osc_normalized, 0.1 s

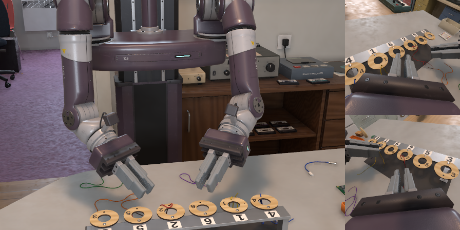R 574 -97 867, 66 55 -51, 64 -77 0, 14. L 601 28 882, 66 -60 -46, -67 -74 -1, 14. Base. Camera 1310 -164 1303, -92 16 -35, 17 98 0

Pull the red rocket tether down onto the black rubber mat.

[0.000, 0.000, 0.000, 0.000, 0.000, 0.000, 0.70, -0.039, -0.042, -0.044, -0.081, -0.082, 0.000, 0.70, 0.000, 0.000, 0.000]
